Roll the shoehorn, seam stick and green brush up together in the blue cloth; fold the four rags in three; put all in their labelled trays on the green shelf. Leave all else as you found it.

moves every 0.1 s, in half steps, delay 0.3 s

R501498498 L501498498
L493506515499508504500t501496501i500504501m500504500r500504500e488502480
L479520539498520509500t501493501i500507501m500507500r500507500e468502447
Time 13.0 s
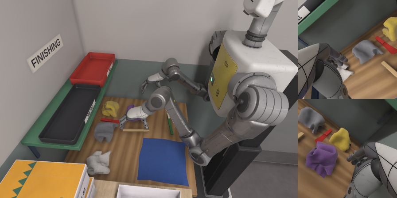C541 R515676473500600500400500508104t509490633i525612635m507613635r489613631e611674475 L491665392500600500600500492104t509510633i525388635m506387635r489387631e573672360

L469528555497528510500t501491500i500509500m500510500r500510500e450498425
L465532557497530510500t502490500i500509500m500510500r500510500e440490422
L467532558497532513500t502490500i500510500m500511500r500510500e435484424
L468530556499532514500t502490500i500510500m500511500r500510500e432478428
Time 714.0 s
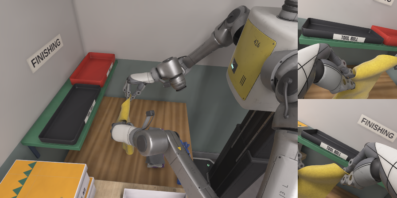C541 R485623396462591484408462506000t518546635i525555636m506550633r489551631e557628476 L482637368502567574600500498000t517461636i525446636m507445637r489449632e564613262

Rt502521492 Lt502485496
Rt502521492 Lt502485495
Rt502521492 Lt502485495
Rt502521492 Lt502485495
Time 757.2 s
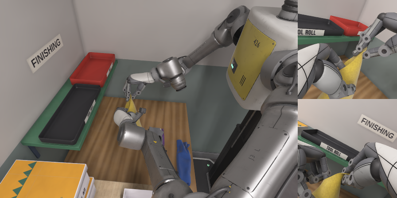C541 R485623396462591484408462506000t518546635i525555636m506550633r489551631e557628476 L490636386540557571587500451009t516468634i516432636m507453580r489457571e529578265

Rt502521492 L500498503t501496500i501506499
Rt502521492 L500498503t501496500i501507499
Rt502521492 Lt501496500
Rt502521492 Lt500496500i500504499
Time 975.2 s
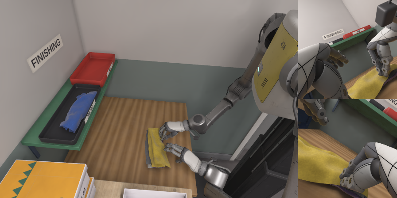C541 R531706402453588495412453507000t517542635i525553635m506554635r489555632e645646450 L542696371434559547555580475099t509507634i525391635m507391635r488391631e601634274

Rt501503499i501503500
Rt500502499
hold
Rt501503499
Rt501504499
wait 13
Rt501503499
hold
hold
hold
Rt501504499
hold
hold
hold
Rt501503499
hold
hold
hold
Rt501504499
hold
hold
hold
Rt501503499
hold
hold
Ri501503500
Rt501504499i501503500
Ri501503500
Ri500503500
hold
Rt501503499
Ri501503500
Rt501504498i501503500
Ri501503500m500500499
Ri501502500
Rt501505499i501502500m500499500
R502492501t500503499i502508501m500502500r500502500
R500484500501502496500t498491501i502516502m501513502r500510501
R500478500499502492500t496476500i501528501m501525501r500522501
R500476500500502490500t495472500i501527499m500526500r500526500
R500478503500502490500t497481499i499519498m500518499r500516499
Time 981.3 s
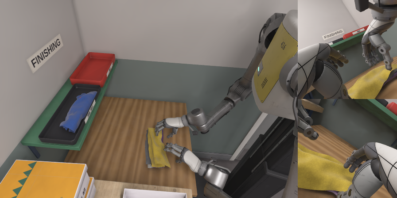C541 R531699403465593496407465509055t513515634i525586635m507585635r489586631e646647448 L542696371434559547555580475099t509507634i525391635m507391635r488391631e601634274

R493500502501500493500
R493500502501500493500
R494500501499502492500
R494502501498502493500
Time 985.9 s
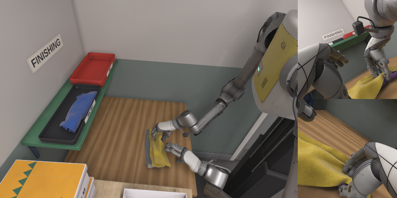C541 R525710403479598495403480511027t515528634i525571635m507572635r489571631e634647446 L543696371434559547555580475099t509507634i525391635m507391635r488391631e601634274

R500498500500502516500
R500498500500500516500t500503500i500498500m500499500r500498500
R500498500500500516500t500503499m500498500r500498500
R502500501t500503499i500498499r500498500
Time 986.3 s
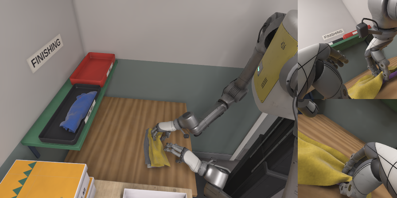C541 R524710404471596496405472511021t516532633i524568635m506571635r489567631e637647444 L542696371434560547555580475099t509507634i525391635m507391635r488391631e601634274

Rm500498500r500498500
Rt500502500i500499500
Rt500501500
hold
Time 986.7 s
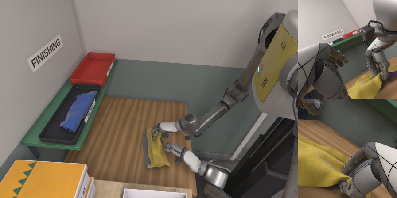C541 R524710403463593496408463511017t516535633i524566635m506569635r489565632e639647443 L542696371434559547555580475099t509507634i525391635m507391635r488391631e601634274

Rt500503500i500498500m500499500r500499500
R502498501499500504500
R503498500501500508500t500504500i500498500m500498500r500498500
R504498501501500508500t500504499i500498499m500498500
R503498500501498508500t500504499i500497499m500498500r500498500
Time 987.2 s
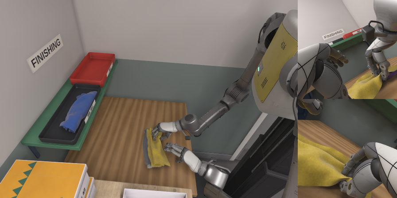C541 R524710403462593496408463511014t516536633i524565635m506568635r489564632e639647443 L542696371434559547555580475099t509507634i525391635m507391635r488391631e601634274

R503498500501498508500t500503499m500498500r500498500
R503500500499500507500t500502500
R502500501499500504500
R502498501t500502499r500499499
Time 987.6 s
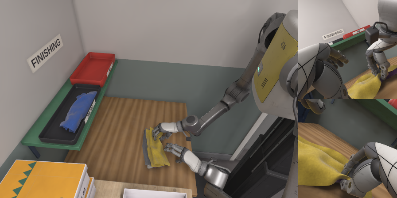C541 R524709403456590497410457510008t517539633i524562634m506565635r489561632e639647444 L543696371434559547555580475099t509507634i525391635m507391635r488391631e601634274

Rt500503499i500498500m500498500r500498499
Rt500503499
Rt500503500r500499500
hold
Ri500498499r500499500
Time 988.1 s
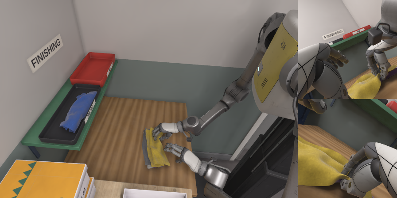C541 R524709403454589497411455510007t517540633i524561634m506564635r489560631e639647445 L542696371434559547555580475099t509507634i525391635m507391635r488391631e601634274

Rt500504499i500497500m500498499r500498500
Rt500504499
R503496502499500507500t500504499
R504492501500500513500t500505499i500497499m500498500
R504490501500500516500t500505499m500498500r500499500
R503488500502500517500t500505499m500498500r500498500
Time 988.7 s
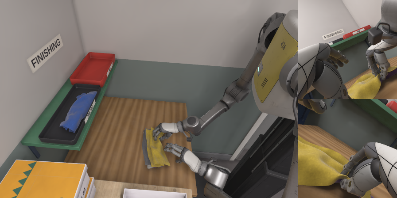C541 R524709403454589497411455510005t517540634i525560635m506563635r489558631e639647445 L542696371434559547555580475099t509507634i525391635m507391635r488391631e601634274

R503488500502500517500i499497499m500498499
R503488500500500516500m500498499
R504488501502500514500t500505498i499496499
R504490501502500514500t500505498
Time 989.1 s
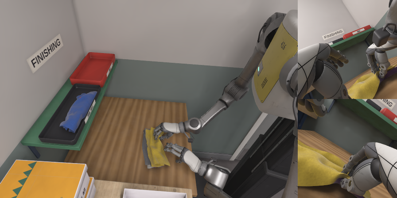C541 R524708403447584497416447510004t517541634i525559635m507562635r489557631e638647449 L542696371434559547555580475099t509507634i525391635m507391635r488391631e601634274

R503494500500500510500t500505499
R502496501t500505499
Rt500505499
Rt500505498m500498500r500499500
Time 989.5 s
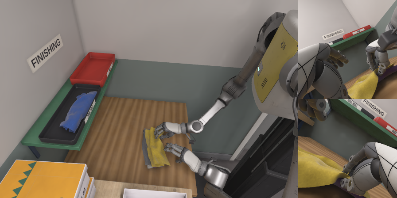C541 R524705403438578498422438510003t517541634i525559635m507561635r489556631e636646451 L542696371434559547555580475099t509507634i525391635m507391635r488391631e601634274

Rt500505498
Rt500505498
Rt500506498m500498499
Rt500506499
R502496501t500506499 L501500506502498501500
R502492501499498502500t500506498 L499502514500494503500
R502490501499496502500t500506498i499495499m500498499r500499500 L500504520500492503500
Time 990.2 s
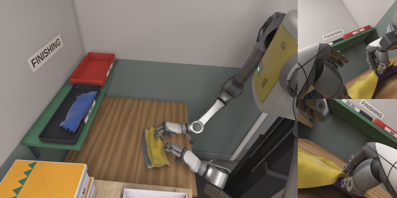C541 R524705403435576498424436510003t517541634i525559635m507561635r489555632e636646452 L542696371434559547555580475099t509507634i525391635m507391635r488391631e601634274

R500488503499496502500t500506498 L498504522500490503500
R500488503499496502500t500506498 L498504522499490504500
R500488503t500506498 L500504523499490504500
R502488501499496504500t500507498 L500504523502490504500
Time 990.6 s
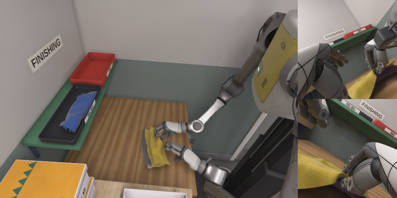C541 R524704403435576497424435509003t517541634i525559635m507561635r489555632e636646453 L542696373432558545554581477099t509507634i525391635m507391635r488391631e603636278

R502490501t501507498 L498504522502490504500
R500490503499496502500t501507498 L498504522499490504500
R499488502499496502500t501507498 L498504522499490504500
R499486502t501507498 L498504522500490503500
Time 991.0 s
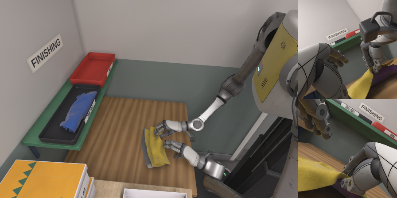C541 R524701404434575494425434507003t517541634i524558636m507560635r489555632e636645455 L541698378427556539553583482099t509507634i525391635m507391635r488391631e605640285

R500488503498498503500t501507498 L497504520500490503500
R502490501499498502500t501507498 L499502517500492503500
Rt501507498
Rt501507498
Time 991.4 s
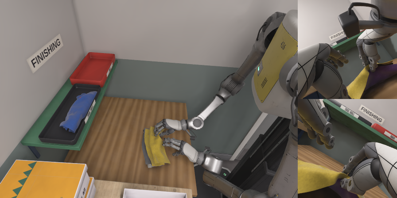C541 R523699404433574493426433506003t517541634i524559636m507560635r489555632e636645458 L540699383423554534552584486099t509507634i525391635m507391635r488391631e607643293

Rt501507498r500499500
Rt501507498
Rt501507498
Rt501507498
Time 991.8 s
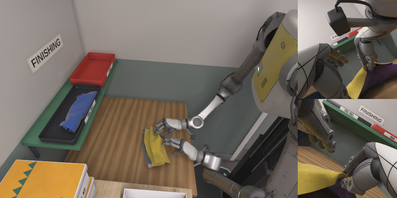C541 R523698404433574492426433506003t517541634i524559636m507560635r489555632e636644459 L540699384421553532552585487099t509507634i525391635m507391635r488391631e608644296

Rt501507498
Rt501507498
Rt501507498
Rt501507498
Rt501507498
Rt501507498
R502496501497496500500t501507498 L499500502502500497500
R500494503493494499500t501507498 L495502503507502495500
R502494504491494498500t501507498 L492502507508502493500
R502494504492494497500t501507498 L492500507508502493500
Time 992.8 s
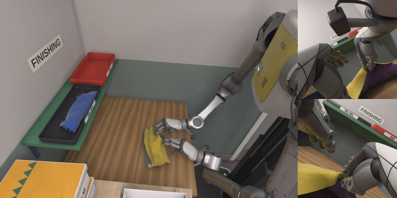C541 R523698404433574491426433506003t517541634i524559636m507560635r489554632e636644459 L540699384422553532552584487099t509507634i525391635m507391635r488391631e608644296

R502494504494494498500t501507498 L492500504508502493500
R502494504493494499500t501507498 L490500503508502493500
R502494504493494499500t501507498 L489500504508500493500
R502494504493494499500t501507498 L488500506508500493500
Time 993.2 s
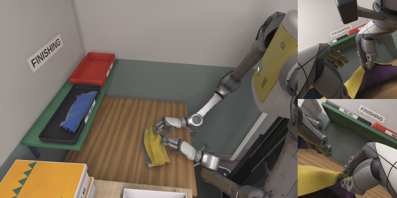C541 R523697405434574485425434506003t517541634i524559636m507560635r489554632e635643463 L538700385424555536555583491099t509507634i525391635m507391635r488391631e606644297

Rt501507498 L486500504
R503498500498498499500t501507498 L485498506
Rt501507498 L482498506
Rt501507498m500498500 L481498505
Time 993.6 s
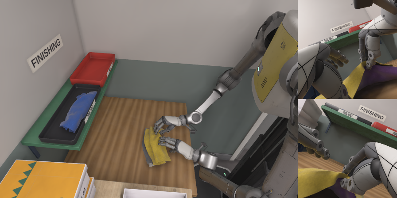C541 R523696405436573478424435506003t517541634i524559636m507560635r489554632e634642467 L535700387428556540560580495099t509507634i525391635m507391635r488391631e605644297

Rt501507498 L479500507
Rt501507498 L479498507
Rt501507498 L478498505
Rt501507498m499498499 L479498504
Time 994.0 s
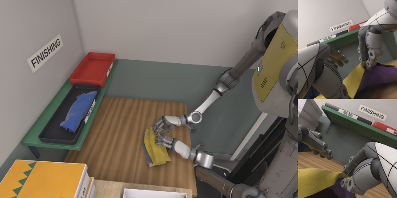C541 R523696405436574478424436506002t517541634i524559636m507560635r489554632e634642467 L531700388428557540560580495099t509507634i525391635m507391635r488391631e602644298

Rt501507498 L480498502
Rt501507498 L482498501
Rt501507498 L482500501
Rt501507498 L482498501
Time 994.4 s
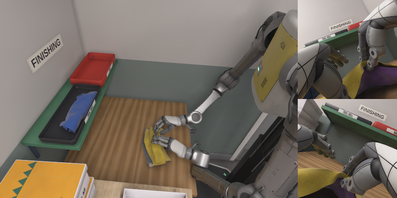C541 R523696405436574478424436506002t517541634i524559636m506559635r489554632e634642467 L526700389428556540560580495099t509507634i525391635m507391635r488391631e599645300

Rt501507498 L483498499
Rt501507498 L483498499e493500502
Rt501507498 L483498499e493500502
Rt501507498 L484498498e490498503
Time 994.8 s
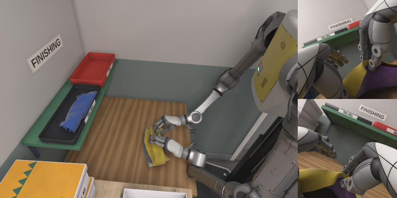C541 R523696405436574478424436506002t517541634i524559636m506559635r489554632e634642467 L522700389428557540560580495099t509507634i525391635m507391635r488391631e596645300

Rt501507498 L490498497e492498501
Rt501507498 Le497500500
Rt501507498
Rt501507498
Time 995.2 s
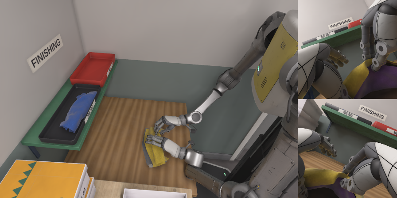C541 R523696405436574478424436506002t517541634i524559636m506559635r489554632e634642467 L518700389428556540560580495099t509507634i525391635m507391635r488391631e594644301

Rt501507498
Rt501507498
Rt501507498
Rt501507498 L501500498
Rt501507498
Rt501507498
Rt501507498 L503498500
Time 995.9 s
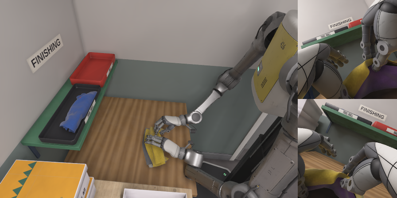C541 R523696405436574478424436506002t517541634i524559636m506559635r489554632e634642467 L518700389428557540560580495099t509507634i525391635m507391635r488391631e594644301

Rt501507498
Rt501507498 L499498502t500497500i500503500m500503500r500503500
Rt501507498 L492498504t500495501i500503501m500502500r500506500
Rt501507498 L486498504499498502500t500500499i500501500r500501500
Rt501507498 L488498503t500499500i500501500m500501500r500501500
Rt501507498 L489498501498498503500t500493501i500504500m500503500r500503500
Rt501507498 L492498501498496503500t500499500i500499500m500501500r500499500
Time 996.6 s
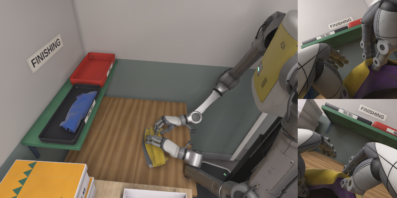C541 R523696405436574478424436506002t517541634i524559636m506559635r489554632e634642467 L517700389428557540560580495095t510504634i525394636m507393635r488394631e593645301

Rt501507498 L494496501498496503500t500496500i500501500m500502500r500502500
Rt501507498 L497494498499498507500t500503499i500500499r501500500
Rt501507498 L497492495501500508500t499500500i500499500r500502500
Rt501507498 L497490490500500510500t500492501i500503501m500504501r500505500
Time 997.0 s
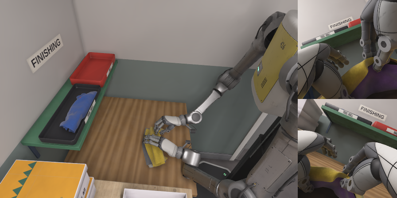C541 R523696405436574478424436506002t517541634i524559636m506559635r489554632e634642467 L515700389426556538559581495089t510501635i525396636m507395635r489396631e592645303

Rt501507498 L499488489500498510500t500499500i500501500m500500501r499500500
Rt501507498 L500488487500498510500t500502499m500499500r500498500
Rt501507498 L500488487501498508500t499505499
Rt501507498 L500490487501500508500t500504499
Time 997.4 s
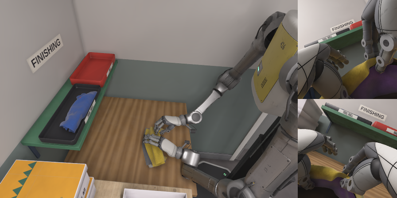C541 R523696405436574478424436506002t517541634i524559636m506559635r489554632e634642467 L513699389423552537554584496088t510500634i525395636m507397635r489398631e591645304

Rt501507498 L503492487499500507500
Rt501507498 L502492484499500507500
Rt501507498 L504492482501500506500
Rt501507498 L505492481501500506500t500499500
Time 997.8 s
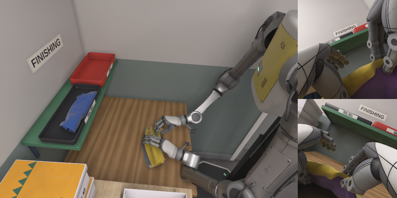C541 R523696405436574478424436506002t517541634i524559636m506559635r489554632e634642467 L513696386419547536549587496089t510502634i525396636m507396635r489396631e591644303

Rt501507498 L506494487501500506500
Rt501507498 L503496492t500498501
Rt501507498
Rt501507498
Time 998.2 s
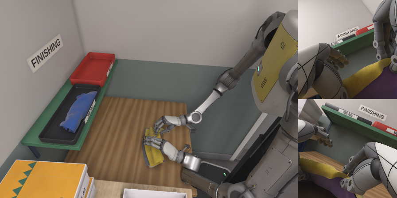C541 R523696405436574478424436506002t517541634i524559636m506559635r489554632e634642467 L513695383417543536545589496091t510503633i525396636m507396635r489396631e591644300

Rt501507498
Rt501507498 Lt500499500
Rt501507498 L501500498t500498500i500503500m500503500r500502500
Rt501507498 L500502497501502498500t500498500i500502500m500501500r500505500
Rt501507498 L498502496501502496500t500495500i500503500m500502500r500506500
Rt501507498 L498502493501502496500t500499500m500502500r500502500
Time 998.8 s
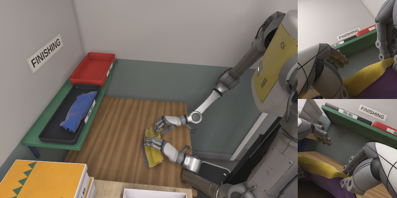C541 R523696405436574478424436506002t517541634i524559636m506559635r489554632e634642467 L513694382417542536544590497089t510502634i525396636m507396635r489396631e590644300

Rt501507498 L499502494501502496500t501497500i500504500m500505500r500502500
Rt501507498 L499502494500504497500t501497500i500504500m500505500r500502500
Rt501507498 L499502494500504497500i500504500m500505500r500504500
Rt501507498 L499502494501502496500t501497500i500504500m500504500
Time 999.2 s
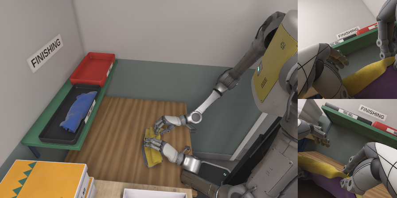C541 R523696405436574478424436506002t517541634i524559636m506559635r489554632e634642467 L513695381418544537546589497083t511498634i525400636m507399635r489401631e590643299

Rt501507498 L500502497502502497500t501497500i500504500m500505500r500504500
Rt501507498 L500502497502502497500t501497500i500504500r500503500
R502498501t501507498 L501502498501502496500t501496500i500505500m500504500r500505500
Rt501507498 L502502497t501496500m500503500
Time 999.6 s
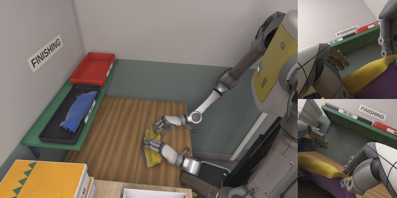C541 R523696405436574478424436506002t517541634i524559636m506559635r489554632e634642467 L512696380420546539548588496074t511495634i525405636m507405635r489404631e589643297

Rt501507498 L502502497501502498500t501496500i500505500m500505500r500505500
Rt501507498 L502502497501502498500t501496500i500503500
Rt501507498 L503502500500502497500t501496500i500504500m500505500r500505500
Rt501507498 L503502500t501496500i500503500m500503500r500503500
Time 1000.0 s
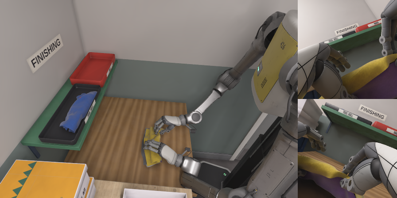C541 R523696405436574478424436506002t517541634i524559636m506559635r489554632e634642467 L512697380422548541550586496065t512491634i525410636m507410635r489410631e589642296

Rt501507498 L504502498501502498500t501495500i500505500m500504500r500504500
Rt501507498 L504502498501502498500
Rt501507498 L504502498500502497500t501496500i500505500m500505500r500505500
Rt501507498 Lt501496500i500503500
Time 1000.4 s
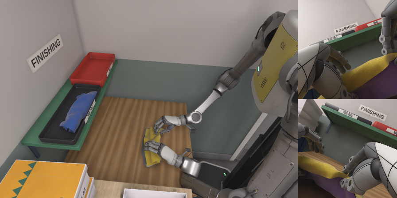C541 R523696405436574478424436506002t517541634i524559636m506559635r489554632e634642467 L512698379423549542552585496056t512487634i525414636m506415635r489414631e589642295

Rt501507498 L503502500501502498500t501496500i500504500m500505500r500505500
Rt501507498 L503502500501502498500t501496500i500503500m500503500
Rt501507498 L504502498500500497500t501496500i500504500m500504500r500504500
Rt501507498 L506500499500500497500t501496500i500503500
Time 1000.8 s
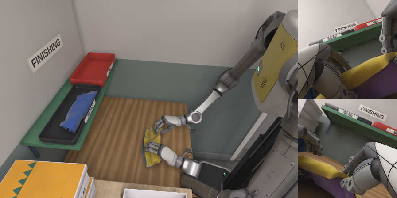C541 R523696405436574478424436506002t517541634i524559636m506559635r489554632e634642468 L513699379424550543553585496045t513482634i525420636m506420635r489420631e588642294

Rt501507498 Lt501496500i500504500m500504500r500504500
Rt501507498 L504500501t501496500i500503500
Rt501507498 L504502501501500498500t501495500i500505500m500504500r500504500
Rt501507498 L503502500500500497500m500503500
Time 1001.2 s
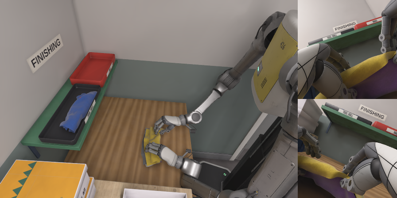C541 R523696405436574478424436506002t517541634i524559636m506559635r489554632e634642468 L513699379426551543555584495036t514477634i525425636m506425635r489424631e589642294

Rt501507498 L504500498t501495500i500504500m500505500r500505500
Rt501507498 L506500499t501495500i500503500m500503500
Rt501507498 L506500499t501495500i500504500m500504500r500505500
Rt501507498 L504500501501500498500t501495500
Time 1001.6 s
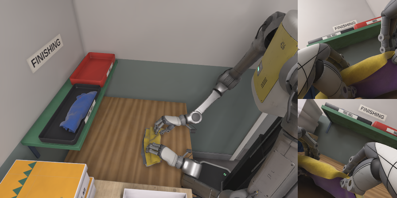C541 R523696405436574478424436506002t517541634i524559636m506559635r489554632e634642468 L514700379426552544556583496027t515473634i525430636m506429635r489429631e589642294

Rt501507498 L506500499500500497500t501495500i500504500m500504500r500504500
Rt501507498 Lt501495500
Rt501507498 Lt500499500m500501500r500502500
Rt501507498 Lt501494498i500504498m500502499r500505500
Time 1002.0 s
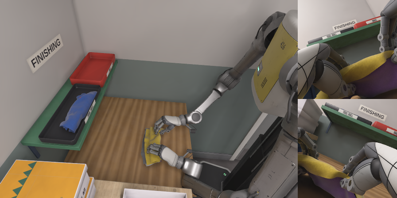C541 R523696405436574478424436506002t517541634i524559636m506559635r489554632e634642468 L514700379426552543556583495018t515468634i525434636m506434635r489434631e589642294

Rt501507498 Lt501493498i499505499m500503499r500506500
Rt501507498 Lt500494498
Rt501507498 Lt500495499
Rt501507498 L503498500t500495499i500503499
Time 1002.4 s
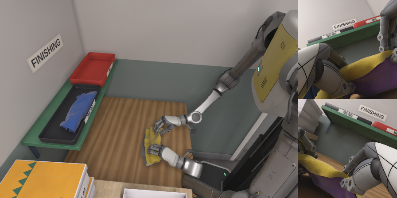C541 R523696405436574478424436506002t517541634i524559636m506559635r489554632e634642468 L515701379427553543557582495011t516464634i525437635m506436635r489438631e590642293

Rt501507498 Lt500495499
Rt501507498 Li500503499r500502500
Rt501507498
Rt501507498 Lt500494499
Rt501507498 Lt500494499
Rt501507498 Lm500502500
R501500498502502504500t501507498 Li499504499
R501504498506506512500t501507498 Lr500502499
R501506498509508517500t501507498 Lt501493498m500502499
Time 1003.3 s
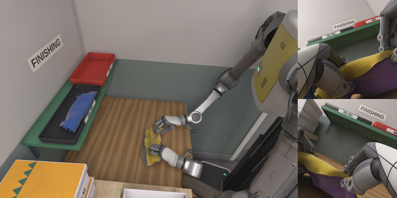C541 R523696405436574478424436506002t517541634i524559636m506559635r489554632e634642468 L515701379427553543557582495008t516463634i525439636m506438635r489443632e590642293

R501506498511508519500t501507498 Lt501493498i500505498
R500508497511508519500t501507498 Lt501493498
R501508498511510519500t501507498 Li500505499
R501506498507508513500t501507498 Lt501493498
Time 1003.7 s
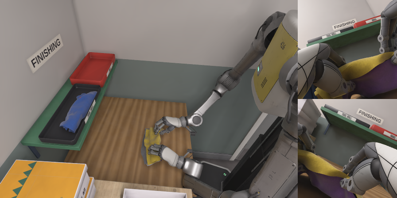C541 R523697405432571482427432506002t517541634i524559636m506559635r489554632e632642465 L515701379427553543557582495008t516463634i524439636m506439635r489443632e590642293

Rt501507498
Rt501507498 Lt501493498r500502500
R502498501500500500500t501507498 Lt501493498
Rt501507498 Lt501493498
